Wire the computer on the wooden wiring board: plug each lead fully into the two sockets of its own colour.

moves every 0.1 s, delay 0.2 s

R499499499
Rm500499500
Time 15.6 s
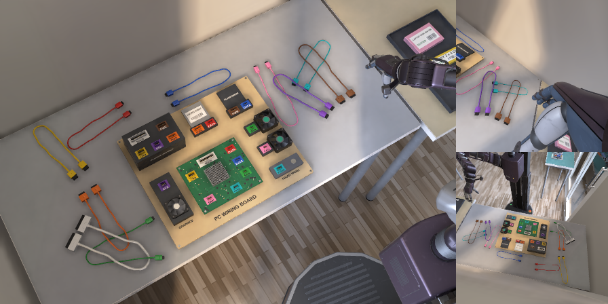C567 R618832447500600500464500593081t513490603i518589604m503590605r489590602l476588586e692785406

Ri498500500m500484499r500491501l500498501
Ri496500500m500463488r500464495l502480506
Ri496500500m501452468r502446473l505455497
Ri497500500m502464463r502456456l506448473
Rm502483472l504466460
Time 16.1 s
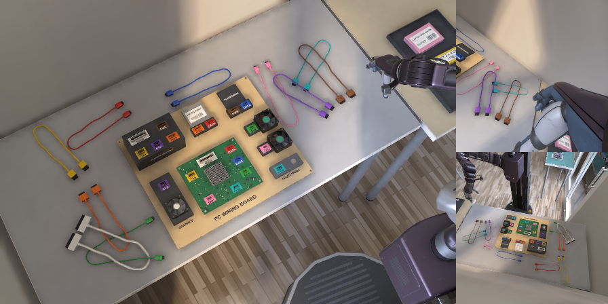C567 R618832447500600500464500593069t513490603i514589604m504553593r489554597l478567591e692785406

Rm501496488
Rm500499494l500500487
Rm500500496r500500498l501500498
R500498499r500500498l500500498
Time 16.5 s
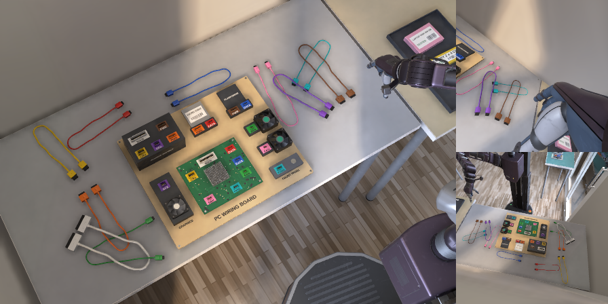C567 R618832447500600500464500593061t513489603i513589604m505537566r491533560l482532553e692785406

R500493499e501493500
R499486499r500500498e501486500
R499479498e500480500
R499474498e500478499
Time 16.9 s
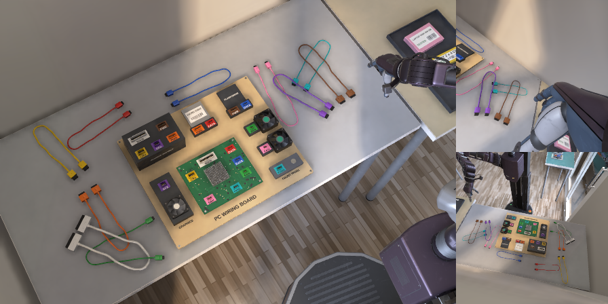C567 R618829447500600500464500593061t513489603i513589604m505537563r491533557l482532551e692782406

R499474499r500500499e500478499
R499477499e500479500
R500479499e501479500
R500479499e501479500
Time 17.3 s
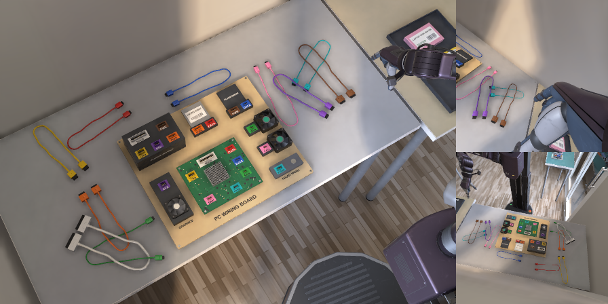C567 R618820447500600500464500593061t513489603i513589604m505537563r491533556l482532550e692775406

R499478499e501479500
R499478499e500479500
R499479499e500479500
R499479499e501479500
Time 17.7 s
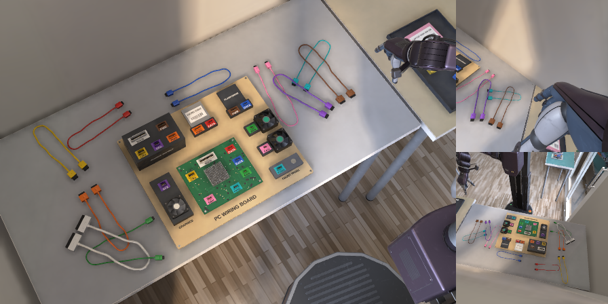C567 R618810447500600500464500593061t513489603i513589604m505537563r491533556l482532550e692764406

R499477498e501478500
R500477498e501478500
R500478499e501478500
R499483499e501480501
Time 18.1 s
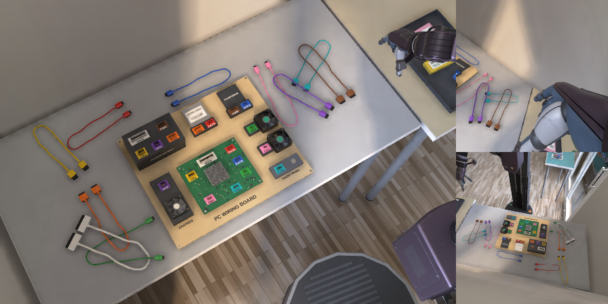C567 R618802447500600500464500593061t513489603i513589604m505537563r491533556l482532550e692757406

R499490499e500486501
hold
hold
hold
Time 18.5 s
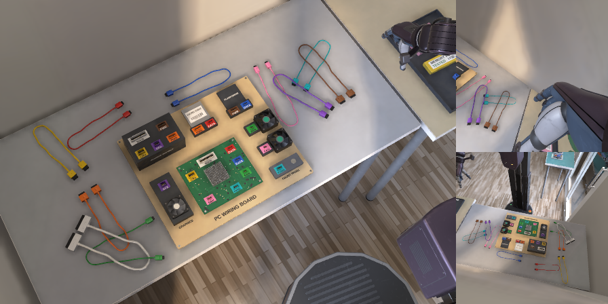C567 R618796447500600500464500593061t513489603i513589604m505537563r491533556l482532550e692749406

hold
hold
B501499502
B506494511
R499499499 B515487525
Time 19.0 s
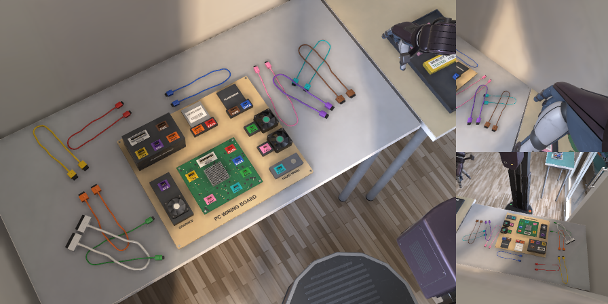C567 R618796447500600500464500593061t513489603i513589604m505537563r491533556l482532550e692749406

B525479540
B532472552
B539467562
B543464569
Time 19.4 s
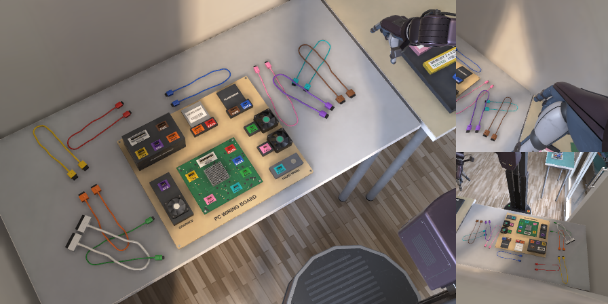C567 R608796455500600500454500589061t513489603i513589604m505537563r491533556l482532550e686749423

B546463573
B546463574
B544464571
B540467565
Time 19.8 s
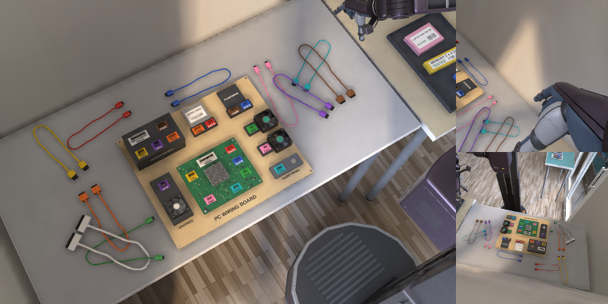C567 R588796468500600500439500579061t513489603i513589604m505537563r491533556l482532550e673749447

B535471556
B528477545
B520483533
B510491517
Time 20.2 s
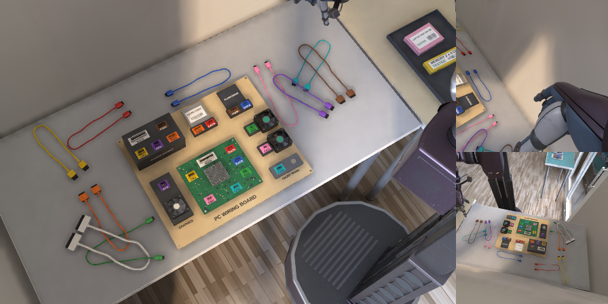C567 R566796477500600500425500566061t513489603i513589604m505537563r491533556l482532550e652749473

hold
hold
hold
hold
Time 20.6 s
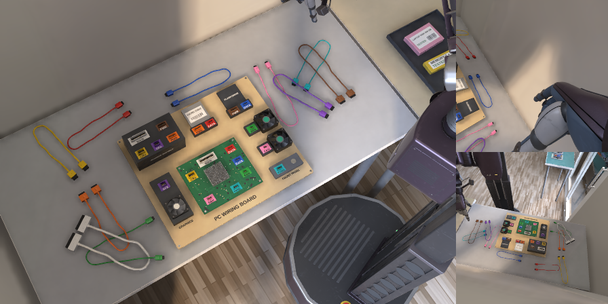C567 R560796477500600500422500563061t513489603i513589604m505537563r491533556l482532550e645749480

hold
hold
hold
hold
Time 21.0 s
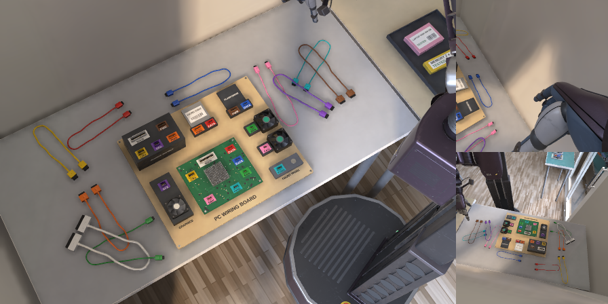C567 R560796478500600500422500563061t513489603i513589604m505537563r491533556l482532550e645749480

R508511498t500505501i500495501
R517524500t500512501i500489501
R525535501496498499500t500513501i500485501
R530542502491495497500t500513500i500487500
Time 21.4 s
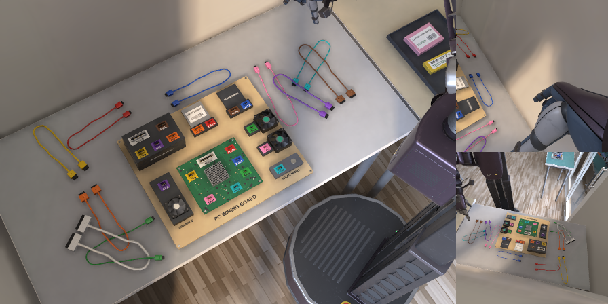C567 R563801478500600500422500563053t513494604i513583605m505537563r491533556l482532550e648751482

R531546502486491495500t500512500i500487500e530530514
R530546502482488495500t500513500i500488500e529531511
R528544502479486495500t500504500i500497500e527532509
R526541503477485496500t500507499i500494499m500500498r500501498l501501498e522532507
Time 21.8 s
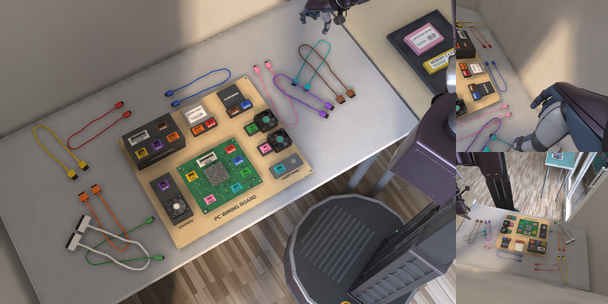C567 R576819479507598482416515552029t513510605i513566605m505537563r491533556l482532550e659763487

R524538503477484497500t500502500i500497500m500500499r500501499l501500500
R524537502478484499500t500503500m500500501
R524536502479483502500m500500501l500500501
R525537501480482504500t500506499i500494499m500500499r500500499l500500499
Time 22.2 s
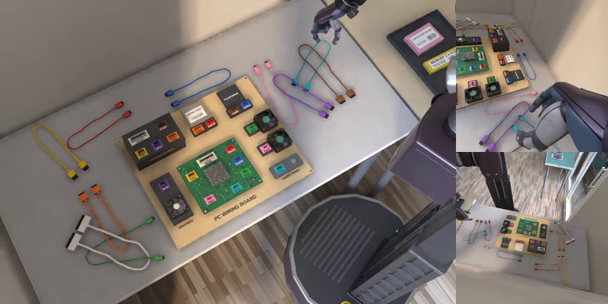C567 R587836479518587454408532524022t513515604i513562605m505537562r491534555l482533550e666777490

R525539501482480506500t500502500i500498500m500500499r500499500l500501500
R526540501484479508500i500501500m500500501r500500501l500500501
R526540500487478511500m500500501r500500501l500500501
R527540499491478513500
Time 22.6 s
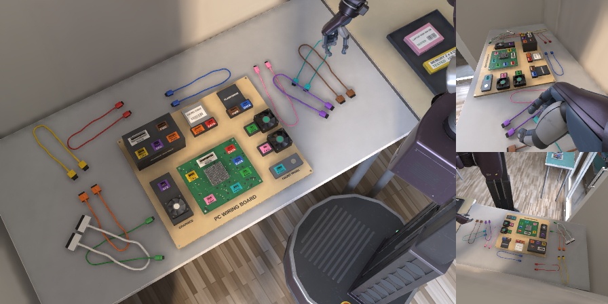C567 R598852480527574438404527490017t513518604i513559605m505536562r492534555l482533550e667790490

R526540499496477514500e492524497
R523540499501477515500e491521497
R518541498505480514500e489521498
R512541498506484511500
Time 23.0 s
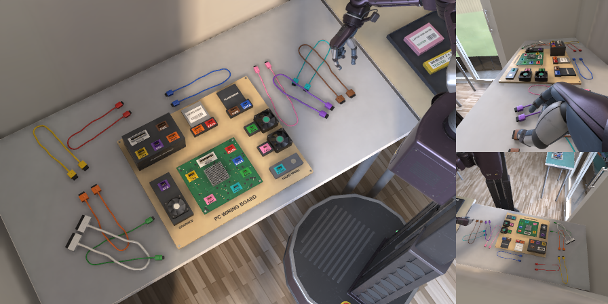C567 R609868480532575442409506458019t513517604i513561605m505537562r492534556l482533550e664801489

R506536498504490506500
R502528498502496502500
R499515499
hold
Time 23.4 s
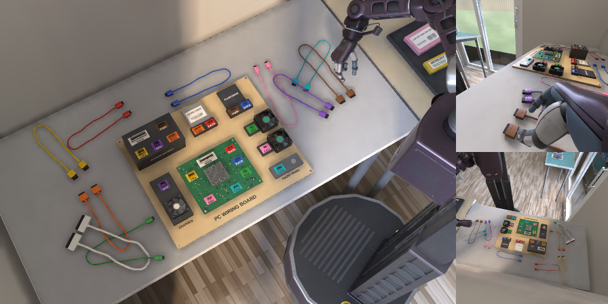C567 R612883480532581450417499445019t513517604i513561605m505537562r492534556l482533550e660808488

hold
hold
hold
hold
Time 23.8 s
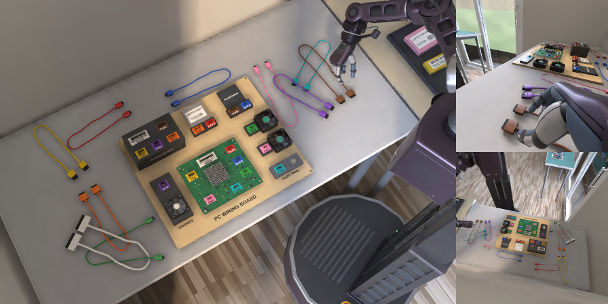C567 R612885480532581451417500445019t513517604i513561605m505537562r492534556l482533550e659811487

R500499498
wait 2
R500499499
hold
R500500498
R504503494
R507507488
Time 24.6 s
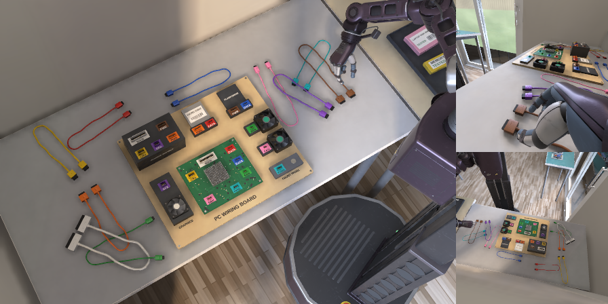C567 R612885480532581451417500445019t513517604i513561605m505537562r492534556l482533550e659810487

R510514485500499501500
R510519485499499501500
R506518490
R502515495
